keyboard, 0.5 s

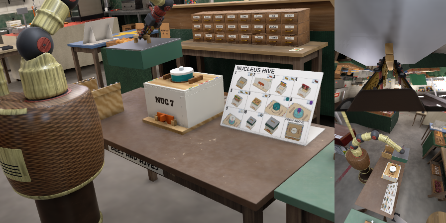R -172 270 2013, -55 62 56, -72 0 -70, 17. Base. Camera 676, -4 35 94, 99 12 0

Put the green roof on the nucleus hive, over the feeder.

> d61 r32 s89 e1 x17
